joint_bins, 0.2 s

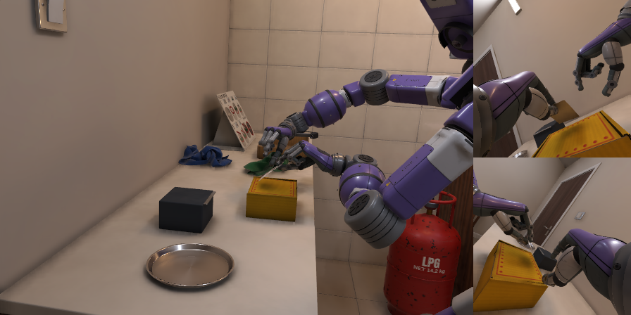R joints 124 27 -131 62 31 55 61, 612 -24 132, 8 64 -77, 10 76 64, 25, tips 15 19 125, 15 74 126, 6 44 74, -10 40 66. L joints 65 18 -73 110 -59 -99 80, 543 55 135, 82 30 -49, -44 -22 -87, 0, tips 15 -42 123, 17 -53 125, 6 -45 63, -10 -42 56. Torso joints 388. Base. Camera 176 1079 399, 43 -87 -22, -89 -45 5

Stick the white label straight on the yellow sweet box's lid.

125 128 137 133 120 121 130 65 128 128 128 128 128 128 128 128 128 128 128 128 115 118 139 120 116 129 136 0 128 128 128 128 128 128 128 128 128 128 128 128 128 128 128 128
